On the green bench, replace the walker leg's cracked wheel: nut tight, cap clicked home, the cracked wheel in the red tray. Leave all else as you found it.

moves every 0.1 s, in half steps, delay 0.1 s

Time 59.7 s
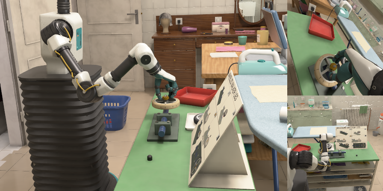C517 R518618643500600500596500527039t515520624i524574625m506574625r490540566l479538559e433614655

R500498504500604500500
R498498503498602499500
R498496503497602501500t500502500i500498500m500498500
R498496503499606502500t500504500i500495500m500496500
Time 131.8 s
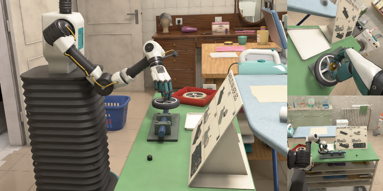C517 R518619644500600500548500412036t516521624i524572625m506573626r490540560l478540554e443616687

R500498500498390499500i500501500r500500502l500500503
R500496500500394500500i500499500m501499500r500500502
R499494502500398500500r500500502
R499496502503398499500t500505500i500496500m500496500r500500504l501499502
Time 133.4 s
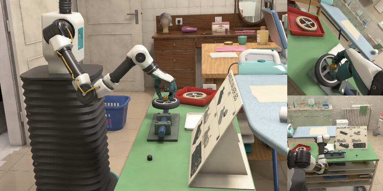C517 R518619644500600500600500493022t515529624i524566625m507566626r490540564l479539558e434618666

R498496503499604502500t501515496i499492498r500500497l501501498
R498496503499608502500l501501498
R498496503499608502500r500500497l500500498
R498496503498608503500l500500498
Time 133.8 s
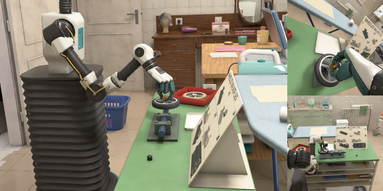C517 R518619644501600501566500425021t515529624i524565625m506565625r490540561l479540555e442616686

R498496503498608503500r500501497l500500498
R498496503499600502500t500510498i499494499m500493498r500500498
R498496503497566501500t500503499i500498499m500498499r500500501l500500501
R498496503499530502500t500499500i500501500m500502500
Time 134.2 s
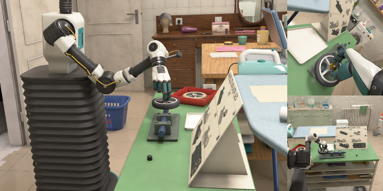C517 R518619644500600500499500400021t515528624i524565625m506565626r491540558l479540553e452609691

R497496505500510500500t500497500i500504500m500504500
R498496503t500495500i500505500m500506500r500500501
Rt500492500i499508500m500508500r500500502l500499502
Rt500494500i499506500m500505500r500500504l501498503
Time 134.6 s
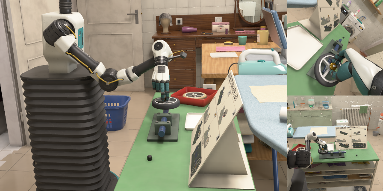C517 R518619644500600499491499400031t515524624i525570625m506570626r491540560l479540554e452608691

Ri499503500r500500504
Rr499501503l500500502
R499496502500470500500i500499500r499500502
R497496501500422500500r500500502l500500501
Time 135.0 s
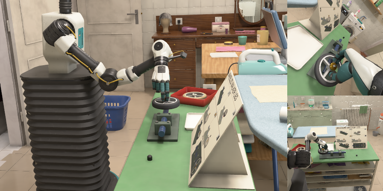C517 R518619644500600500494500400039t515520624i524575625m506574626r490540564l479539558e451609691

R496496500500392500500l500500502
R496496500500384500500r500500501
R497496501498388499500
R499496502498394499500
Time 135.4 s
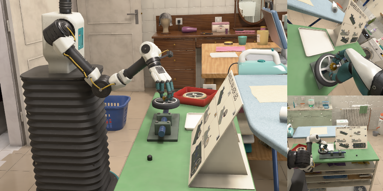C517 R518619644500600500565500424039t515520624i524574625m506574626r490540566l478539560e440617683

R499496502500398500500
R499496502501398498500
R499496502503400499500t500504500i500496500m500495499
R499496502502400501500
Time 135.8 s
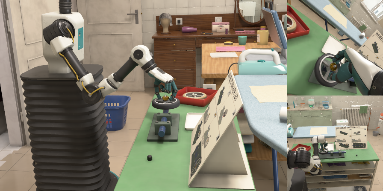C517 R518619644500600499599500490039t515520624i524574625m506574626r490540566l478539560e433617662

R499494502502396501500t500504500i500496500m500495500
R499496502502392501500t500504500i500496500m500496500
R500494500503388499500i500496500m501496500
R500494500503422499500t500503500i500496500m501495500
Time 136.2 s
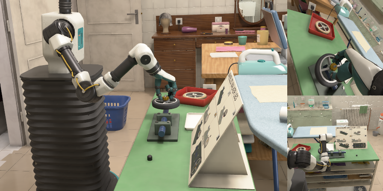C517 R518619644500600498578501563028t515525624i524568625m506567625r490540566l478539560e437606649

R499494502503474499500t500503500i500496500m500501500
R496496502502534501500t500504500i500501500
R495498501500582500500t500504499i500499499m500498499
R496498502500606500500t502510497i499495498m500493498r500500497l501501498
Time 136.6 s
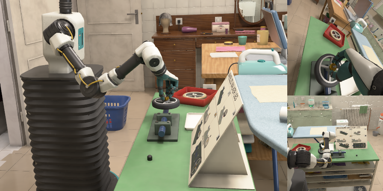C517 R518619643500600500575501567025t515527624i524567625m506567625r490540566l478539560e434608649

R498496503500608500500t502515496i499490498m500490497
R500496504500606500500r500500497l501501497
R498496503498602499500m499491497r500500497
R498496503498600499500r500500497l500500498
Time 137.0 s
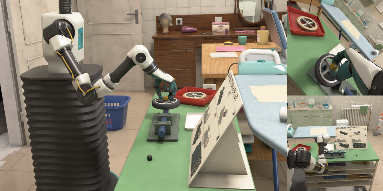C517 R518619644500600501600500504021t515529624i524565625m507565625r490540563l479540557e432616660

R498496503499600502500r500500497l500500498
R498496503499602502500t502514496r500500497l500500498
R498498503499608502500
R498498503499610502500r500501497l500501498
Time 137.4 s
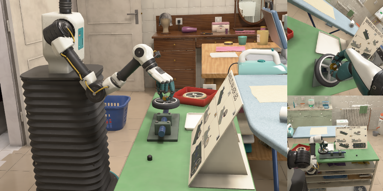C517 R518619644501600501569500428021t515529624i524565625m506565625r490540559l479540554e442617686

R498496503498612503500
R499496506498602503500t501510497i499494498m500494498r500500499
R500496504499568502500t500503499i500498499m500499499r500499501l500499501
R498496503500520500500t500499500i500501500m500501500
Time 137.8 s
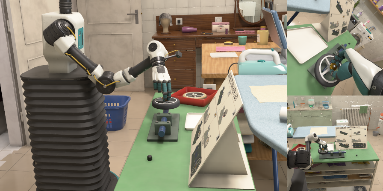C517 R518619644500600499499499400021t516529624i525565625m506565625r490541558l478541553e452608691

R496496502500458500500t500497500i500504500m500503500r500500501
R496496502500408500500t500495500i500506500m500505500r500500501
R497496501500386500500t500491500i499509500m500509500r500500502l501499502
R498496499500384500500t500494500i499505500l501499503
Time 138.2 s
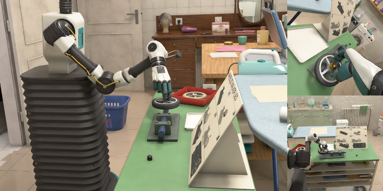C517 R518619644500600500538500407030t515524624i525570625m506569625r490540559l478540554e444615689

R500496500500390500500m501503500r500501504l501499503
R500496500498394499500r500501504
R499496502501398498500l500500502
R499494502501398498500r500500502
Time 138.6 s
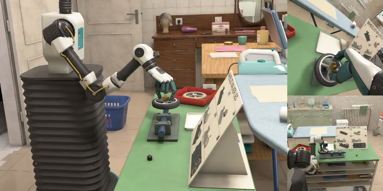C517 R518619644500600499593500463040t515520624i524574625m507574625r490541564l479538557e435618671

R499494502501400498500t500504500i500495500m500495500r500499502l500501502
R501496503502398501500
R501496503502394501500i500495500m500495500l500500501
R499494502502388501500t500503500i500495500m500495500
